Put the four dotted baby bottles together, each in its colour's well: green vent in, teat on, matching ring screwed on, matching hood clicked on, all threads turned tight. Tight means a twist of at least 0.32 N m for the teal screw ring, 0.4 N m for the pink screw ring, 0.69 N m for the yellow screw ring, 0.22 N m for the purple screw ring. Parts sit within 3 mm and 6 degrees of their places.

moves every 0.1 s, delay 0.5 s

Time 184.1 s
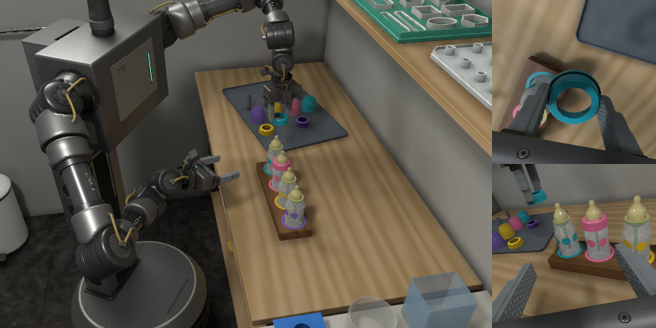C538 R488725541578519560561500421088e422707437 L529720598500600500588500548053e517630657

L499510498e502506497
L500504501500500500500
hold
hold
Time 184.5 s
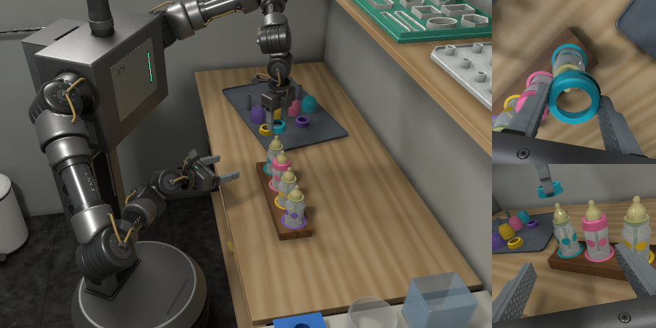C538 R488725541578519560561500421088e422707437 L526716581500600501571500571053e520624639

hold
L501511500
L501522501
L500527501
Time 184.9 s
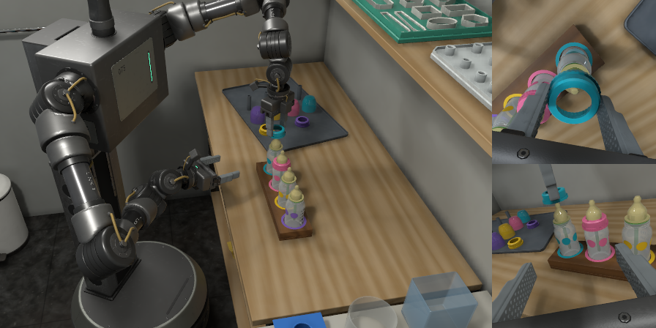C538 R488725541578519560561500421088e422707437 L525719580500600500569500572053e521626636

L501524500
L500521500
L499518500
L499515500
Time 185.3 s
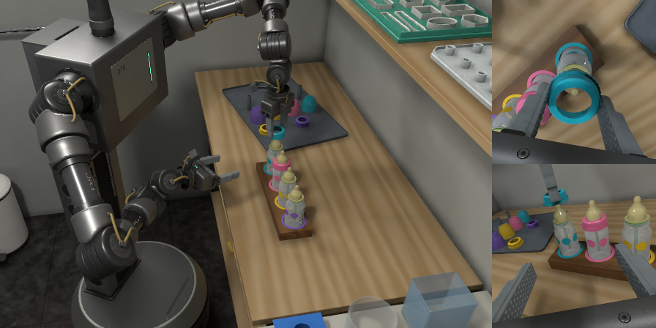C538 R487725541578519560561500421088e422707437 L525722580500600500569500572053e521627636

L500513500
L500508500
hold
hold
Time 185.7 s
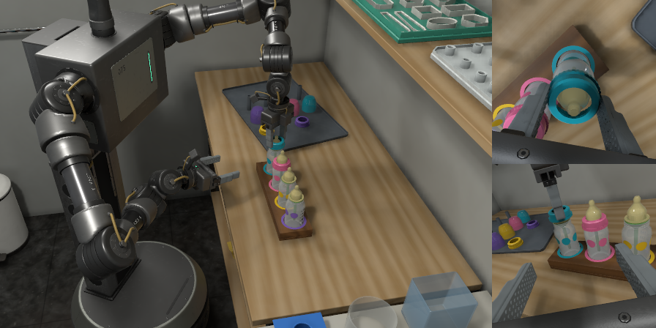C538 R488725541578519560561500421088e422707437 L525731580500600500569500572053e523634634

hold
R504500505500493500500 L501505500500522500500e499496496
R507500511500487500500 L501505500500545500500
R509501513499483501500 L501505500500559500500
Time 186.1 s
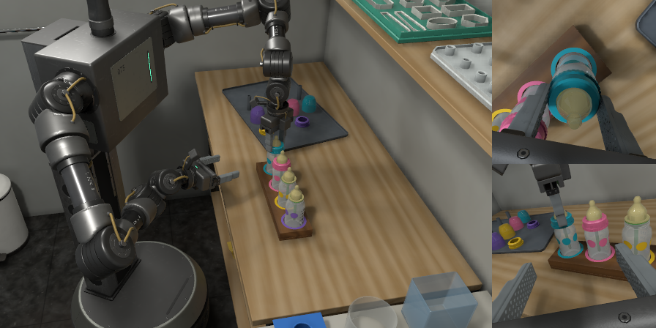C538 R487725541578519560561500421088e422707437 L525735580500600500569500572053e523638634

R509502513499482501500 L501505500500560500500
R508501511500482501500 L501505501500560500500e499494495
R506501511500482501500 L501505500500560499500e499493495
R506501511500482501500 L501505500500561499500e498491493
R506501511499482500500 L501505500500561500500e499496495
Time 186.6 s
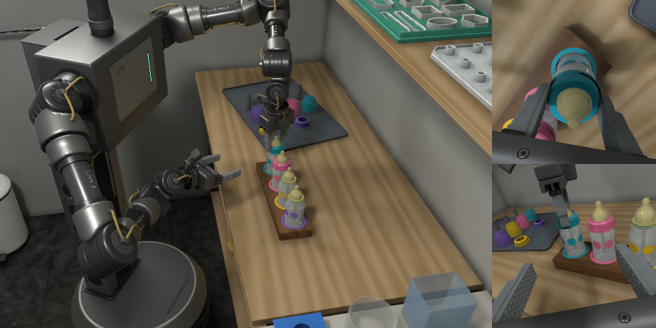C538 R488725543573519566567500426088e426703435 L525735580500600500586500550053e523636633

R506501511499484500500 L501505500500561500500e501504500
R506501510499487501500 L501505500500560500500
R504501507500492501500 L501505500499561500500
L501505500499560500500e501505501
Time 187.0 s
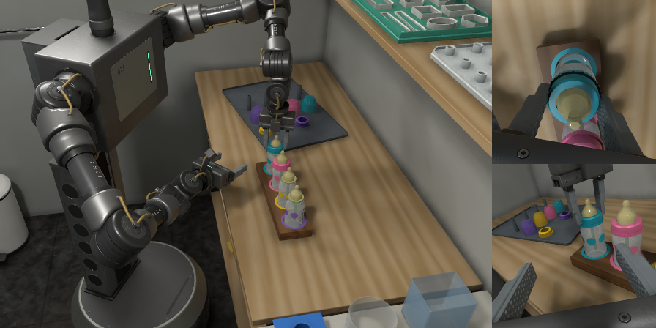C538 R491725548555519581583500444088e434692434 L526735580500600500596500472053e523633632

L501505499500560499500e501505499
R501500499500500500500 L500505499500560499500e500500497
L500505499499561500500e500501498
L500505500499560500500e501505502
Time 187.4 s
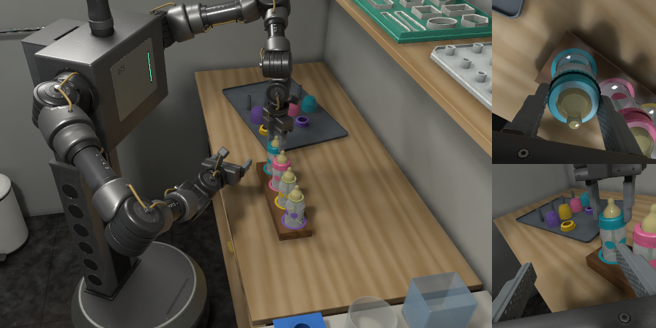C538 R493726553535520591593500464088e442686437 L526735580500600500545500411053e522632631

L500505500500561501500
L500505500500561501500
L500505500500561500500e501504500
L500505500500560500500e502507502
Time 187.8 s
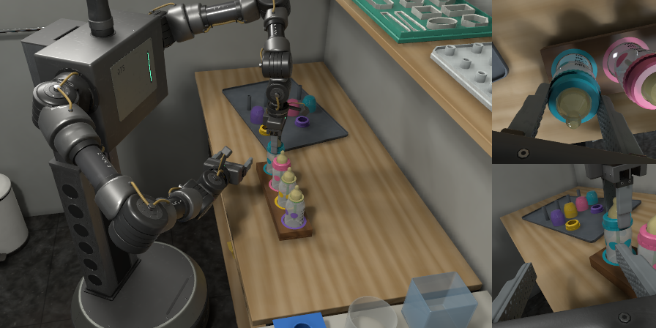C538 R493726553533520592594500467088e443685438 L526735580500600501465501406053e522632630

L500505500500560501500e501503500
L500505500500560501500e501504501
L499505500500560500500e501504501
L499505501500561500500e500501499
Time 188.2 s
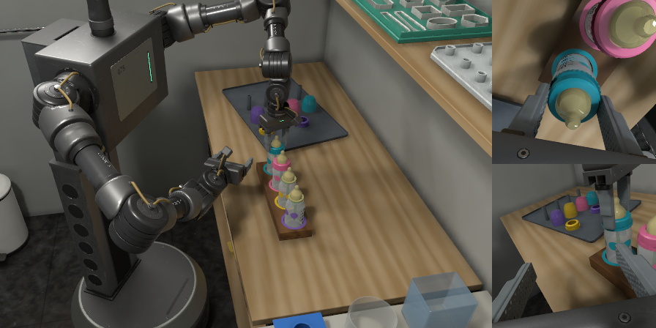C538 R493726553533520592594500467088e443685438 L526735579500600500408500461053e522631630

L500505501500560501500
L500505501500557501500
L500505501500538500500
L499505500500517500500
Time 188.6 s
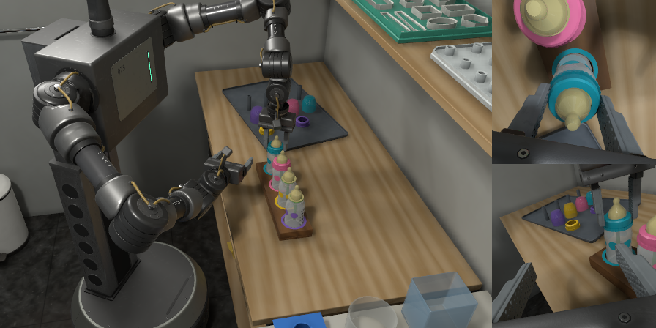C538 R493726553533520592594500467088e443685438 L526735579500600500408500540053e522632630

hold
hold
hold
hold
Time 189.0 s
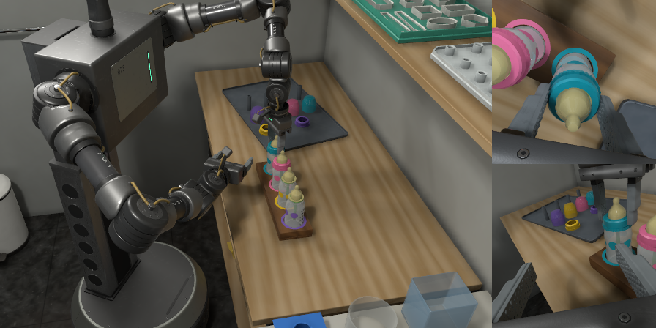C538 R493726553533520592594500467088e443685438 L526735579500600500465500594053e522630630

hold
R501501500
hold
hold
R501500500
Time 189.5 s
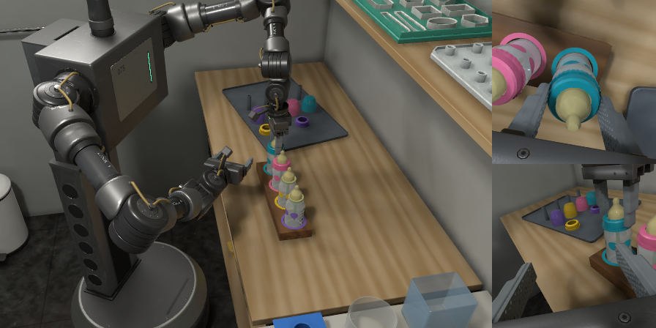C538 R493726553533520592594500467088e443685438 L525735579500600500479500598053e522630629

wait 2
L500496500500493500500
L500488500500484500500
L499478500500468500500
L496474499500455500500
L490478496500448500500e497489501
L485484492500445500500e498492496
L481489491500444500500e499497494
L480491490500443500500e499499492
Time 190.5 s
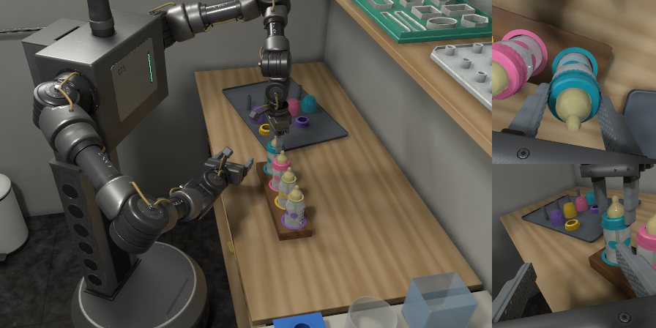C538 R494726553533520592594500467088e443685438 L525734579500600500470500595053e522629630

L480491491500442501500e499499492
L481491491500443501500e499499491
L480492491500442500500e499499489
L479493490500442500500e499499488
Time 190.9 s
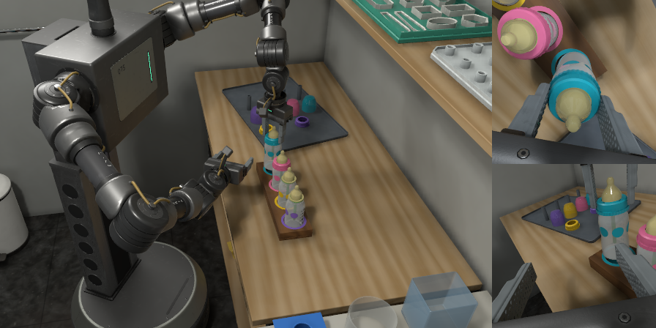C538 R493726553533520592594500467088e443685438 L522725578500600500417500556053e520625631

L479493490500443500500e499498488
L478492490500444500500e498498487
L476491489500443500500e497496484
L476491488500445500500e496495483
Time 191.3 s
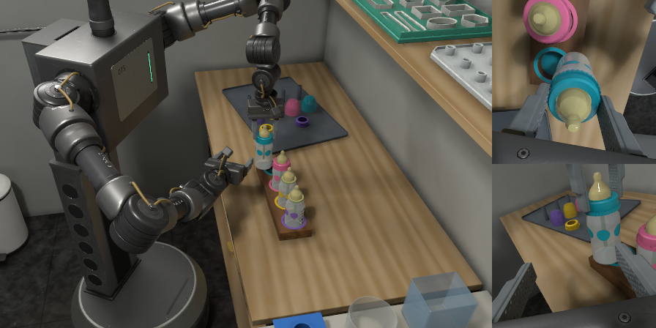C538 R493726553533520592594500467088e443685438 L515721574500600500402500482053e520624628

L479492489500462500500
L483494492500480500500
L490497496500493501500
L496499499
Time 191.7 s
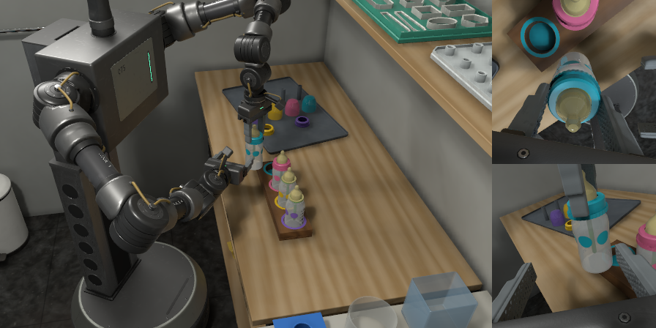C538 R494726553533520592594500467088e443685438 L506719570500600500443500418053e520624623

hold
hold
hold
hold
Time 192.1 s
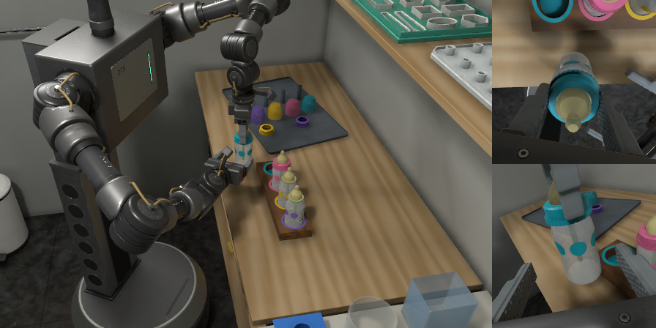C538 R493726553533520592594500467088e443685438 L498715565501600500494500400053e519622617

R504502511 L500500500500478500500
R508505522500500500484 L500500500500455500500
R512507533e523510525 L500500501500443500500e501501500
R513507536e524510529 L501500501500443500500
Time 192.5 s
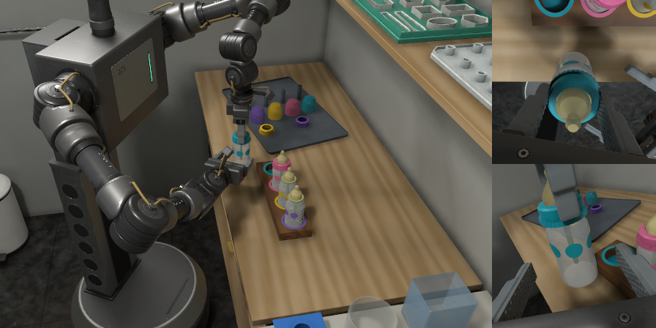C538 R494726553533520592594500467088e443685438 L497715565500600500496500400053e519622617

R510506531 L500499501500443500500
R507504522 L499499500500446500500
R503502510 L499499500500464500500
hold
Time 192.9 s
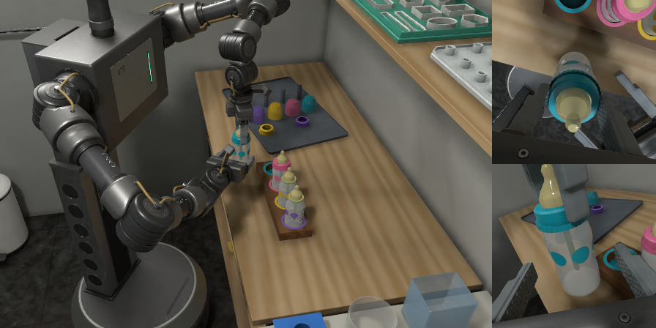C538 R495727559533520592594500467078e446687441 L497715565500600500534500406053e519623617

R500500500
R500500500500500500460
R500500500500500500460
R500500500500500500460
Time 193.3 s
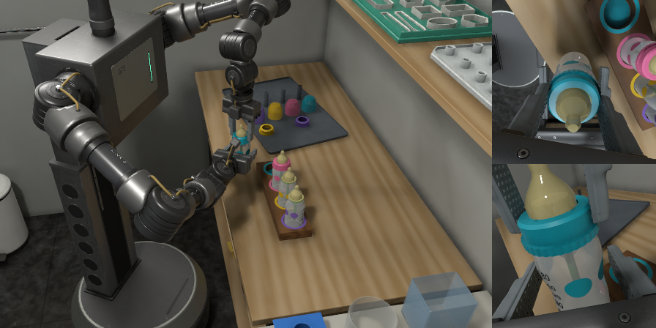C538 R499729570533520592594500467072e453691451 L497715565500600500589500454053e519623617

R500499500500500500460
R500499500500500500490
R500499500500500500490
R500500500500500500490 L500500500500503500500
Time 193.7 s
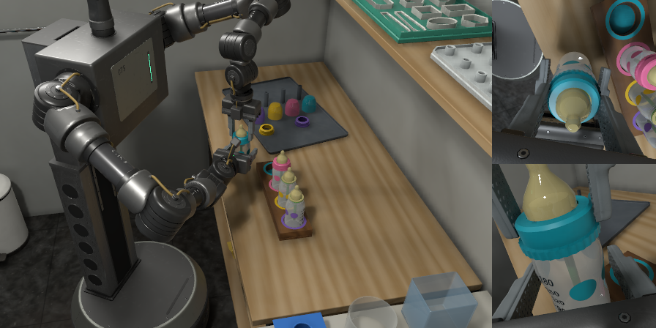C538 R499729570533520592594500467070e454691452 L497715565500600500592500460053e519624617

L500501500500520500500
L500501500500540500500e498498497
L500500500500552500500
L500500500500556500500
L500500500500556500500
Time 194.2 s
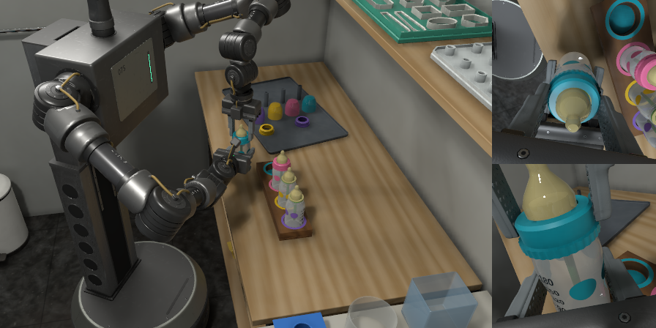C538 R499729570533520592594500467054e454691452 L497715565500600500591500459053e519624617

L500500499500556500500e498496497
L500500499500556500500
L499500499500555500500
L499501500500555500500
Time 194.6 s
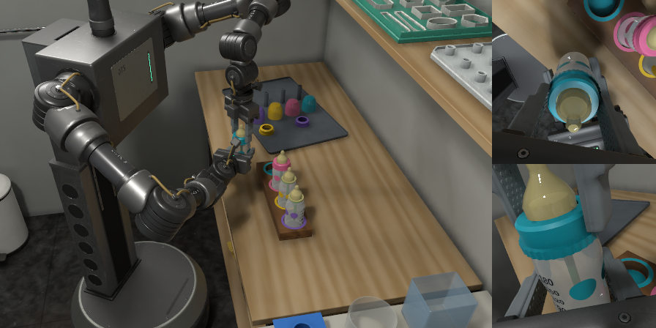C538 R499729570533520592594501466054e454691452 L497715565500600500558500418053e519623617

L499501500500555500500e498496498
L499501500500555500500
L499500500500556500500
L499500499500556500500
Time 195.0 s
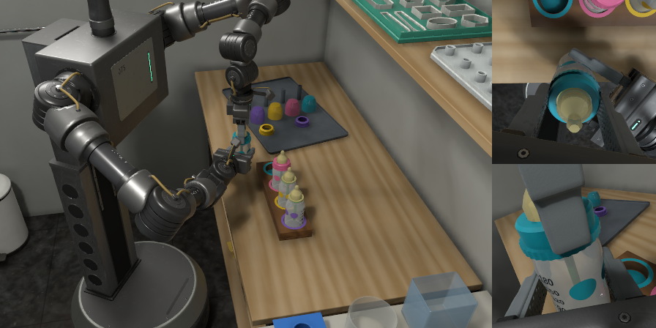C538 R499729570533520592594501466054e453691452 L497715565500600500485500401053e519622616

L499500500500556501500e498497499
L499500500500555501500
L499500500500555500500
L499500500500556500500
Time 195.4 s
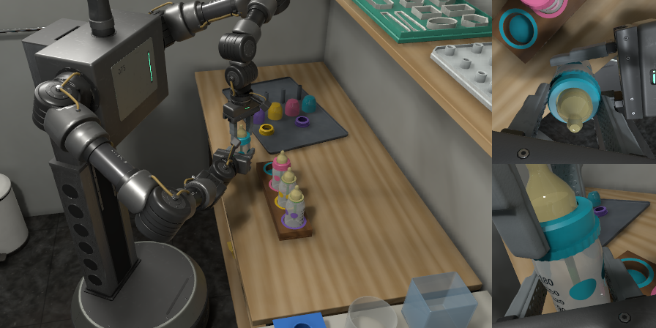C538 R499730570533520592594501466054e453691452 L497716565500600500421500438053e518621616

L499500500501555500500e499497498
L499501500501555501500
L499501500501554501500
L499501500500547501500e499497500
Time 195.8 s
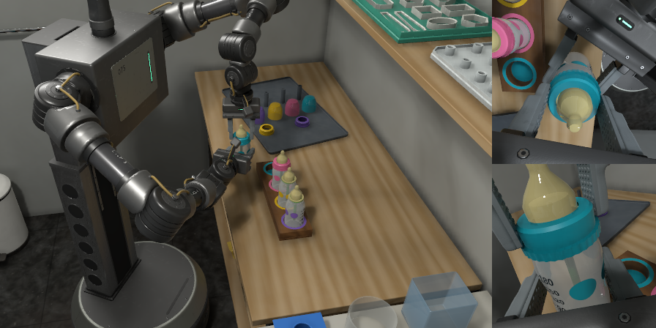C538 R499729570533520592594501466054e453691452 L497716565500600500400500510053e518620616

L499500501500539500500
L499500501500535500500
L499500501500531501500
L499500500500522501500
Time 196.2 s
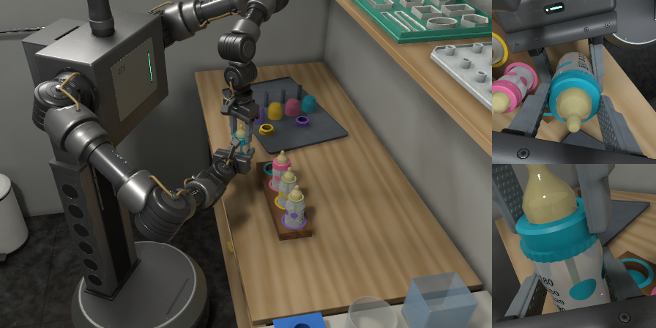C538 R499729570533520592594501466054e453691452 L497716564500600500435500576053e517619615

hold
hold
hold
R499499500500498500534
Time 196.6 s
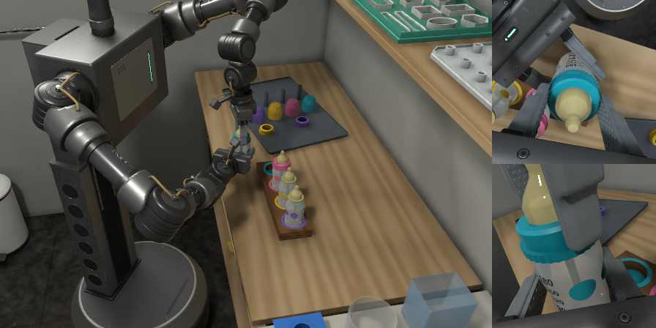C538 R499729570534520592594500465054e453691452 L497716565501600500486500599053e517618615

hold
hold
hold
hold
hold
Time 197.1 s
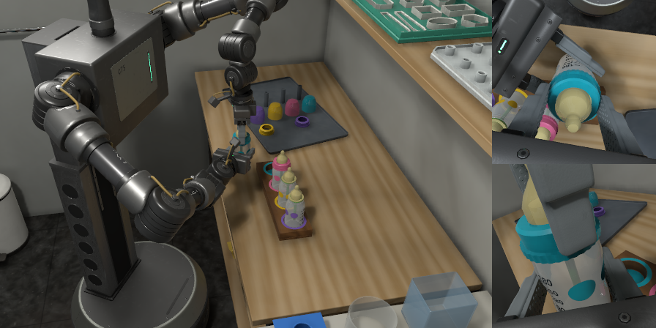C538 R499729570534520592594500465054e453691452 L497716565500600500493500600053e517618615

R497499493 L500500500500488500500
R492496480 L500500500500466500500
R487493467 L500500500501448500500e500501499
R483490459 L500499499501441500500
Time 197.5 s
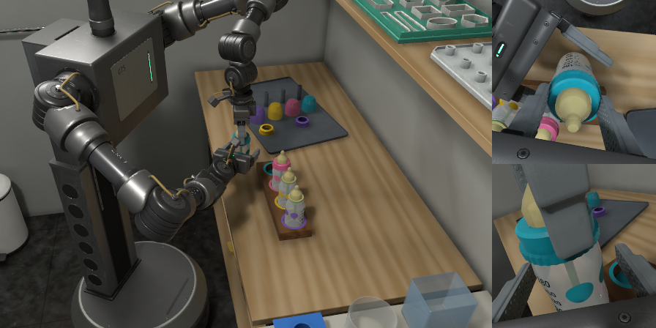C538 R499729570533520592594500466088e453691452 L497716565500600500495500600053e517618615

R480491462 L502498500500452500500
R478494470 L506496503500471500500
R472497481e477493480 L512497507500481500500
R464499485e474495480 L519501510500477500500
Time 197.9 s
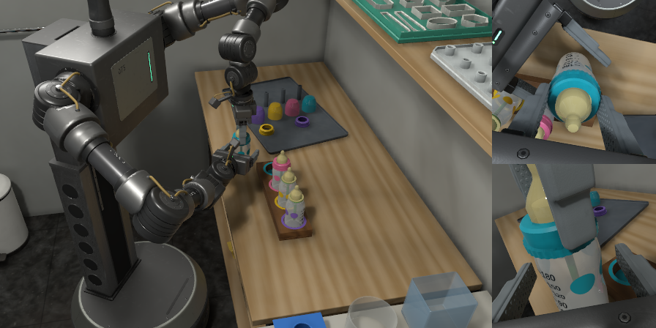C538 R498729567533520592594500466088e452690449 L497716565500600500476500597053e517619615

R459500486 L521506511500469499500
R458501486 L521508510500465499500
R465500489 L519508508500465500500e504507513
R475500492 L518508508500465500500
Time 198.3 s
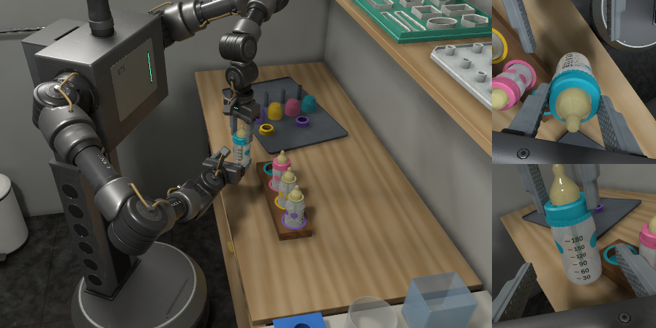C538 R491725552533520592594500466088e441685437 L498715565500600500423500564053e518619617

R486499496 L518508509500465500500
L518508510500464500500
R499500501 L519508509500465499500
L519508509500464499500
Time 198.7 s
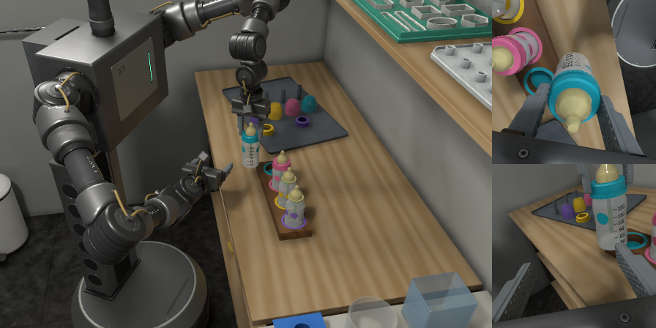C538 R476725546533520592594500466088e430684428 L505717569500600500404500530053e519622623

R500500500500500499500 L519509509500465500500
L521509510500465500500e502508511
L520509510500471500500
L518508509500482499500
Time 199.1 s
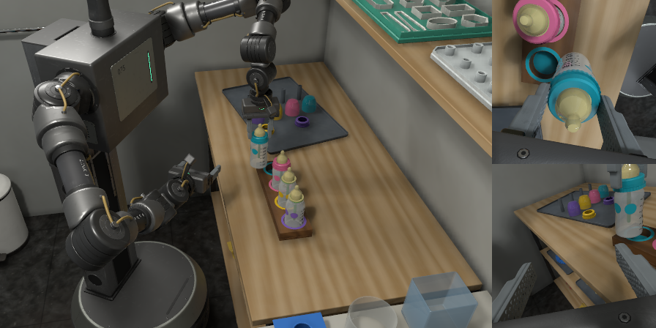C538 R469725543533520592594500466088e425684425 L512720573500600500402500481053e521625628

L512506506500492500500
L506502503
hold
hold
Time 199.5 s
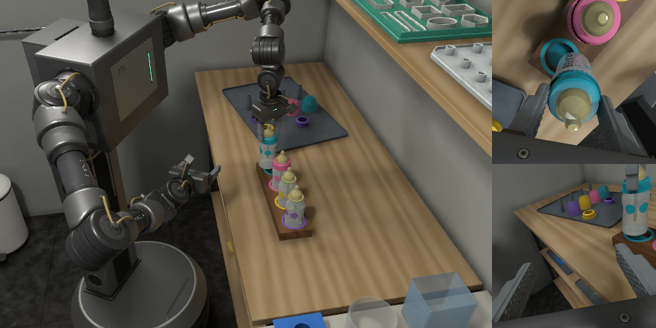C538 R469725543533520592594500466088e425685425 L521724577500600500426500433053e522630633

hold
L500500500
hold
L500504500
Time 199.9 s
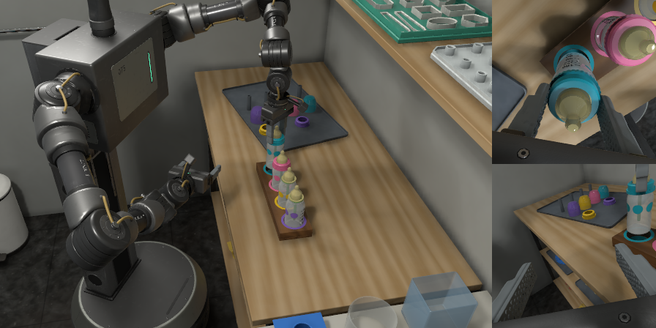C538 R469725543533520592594500466088e425685425 L526726580500600500434500425053e522632635

L500509500
L500515500
L501517500
L500516500
L500515500
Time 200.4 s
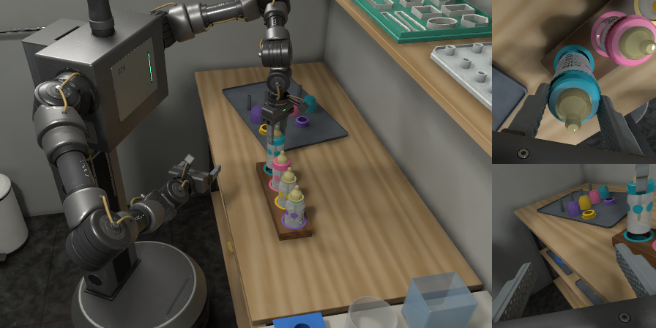C538 R469725543533520592594500466088e425685425 L526726580500600500434500425053e522632635

L499511500
hold
L500501500500500499513
hold
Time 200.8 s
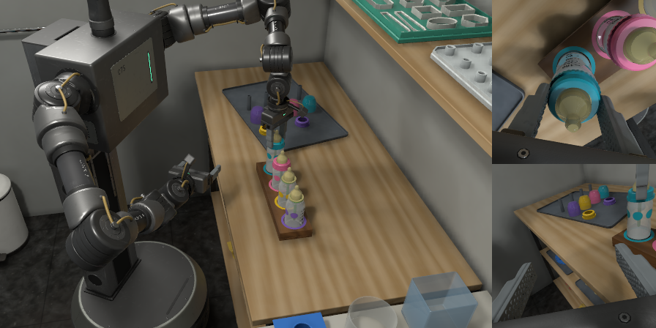C538 R469725543533520592594500466088e425685425 L526731579500600500434500425053e523635634

L500499500500500500500
hold
hold
hold
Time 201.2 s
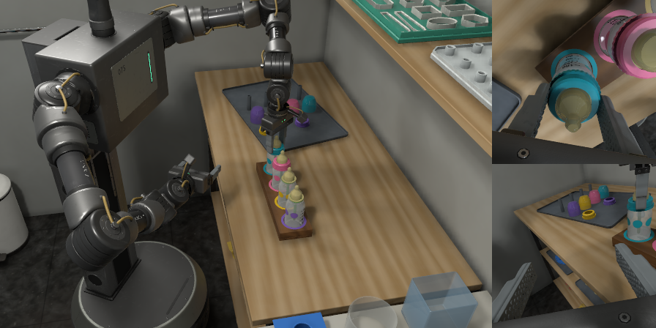C538 R469725543533520592594500466088e425685425 L526736579500600500434500425053e524638633

L500490500
L500478500500500500509
L500464500
L499457501500499500500
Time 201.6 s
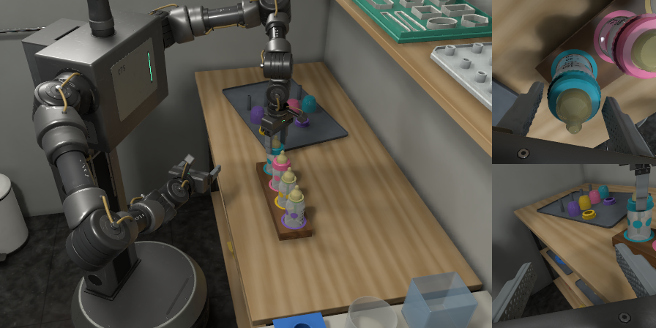C538 R469725543533520592594500466088e425685425 L526736579500600500434500425066e524638633

L499461505500495500500
L499471511500490500500e493479513
L500486520500486500500
L500498530500483500500
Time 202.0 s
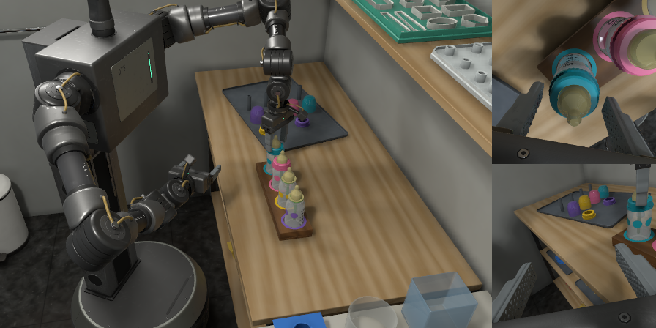C538 R469725543533520592594500466088e425685425 L526730579500600500434500425072e522633635

L499511540500477501500
R500500501 L499519547500471501500
L498524550500467500500
L498526550501465500500
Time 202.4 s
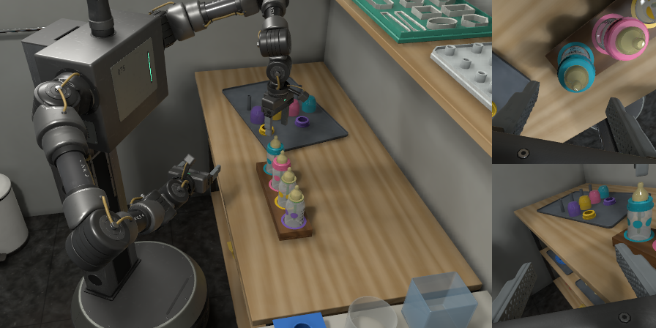C538 R469725543533520592594500466088e425685425 L525717581500600500439500421075e520626638

L498526548501464500500e490519541
L499527548500464500500e486519544
L498527547500465500500
L498528548500465500500
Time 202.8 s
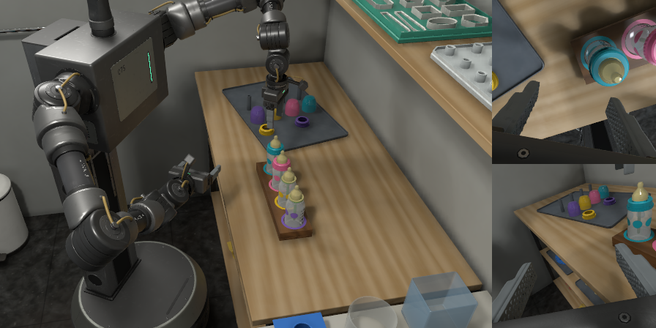C538 R469725543533520592594500466088e425685425 L525720596500600500465500406075e518629652

L499528549500465500500
L499529549500467500500
L499526544500473500500
L498523540501478500500
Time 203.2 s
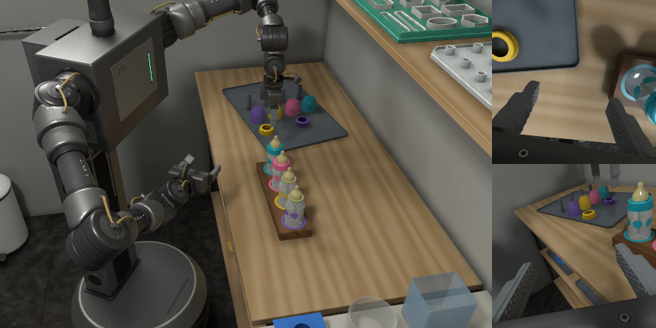C538 R469725543533520592594500466088e425685426 L523730615500600500514500401075e514637670

L499517530501486500500
L499512519500493500500
L500506509e495501505
Le499497501
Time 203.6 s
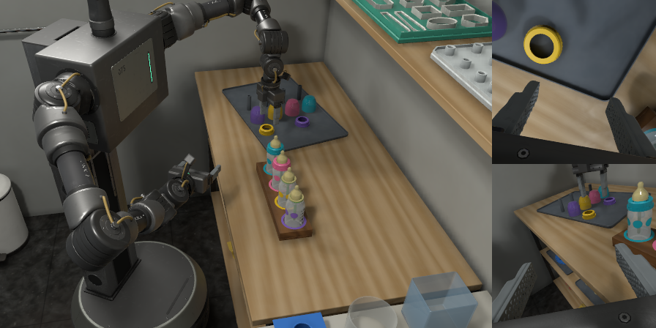C538 R469725543533520592594500466088e425685425 L522741634500600499558500418075e505646686

hold
hold
hold
L500508500e501507500
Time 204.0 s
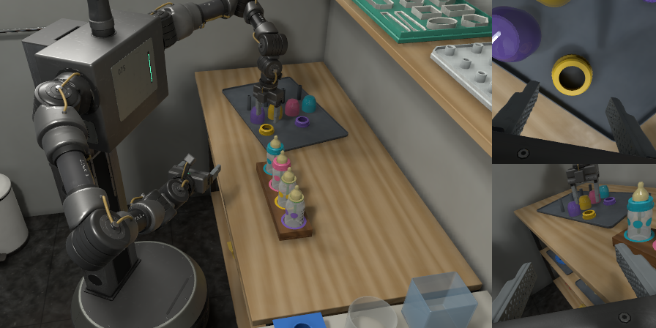C538 R469725543533520592594500466088e425685425 L521749647500600500575500433075e498651695

L500518499e503513498
L500525500e503515495
L500527500e504514495
L500522500
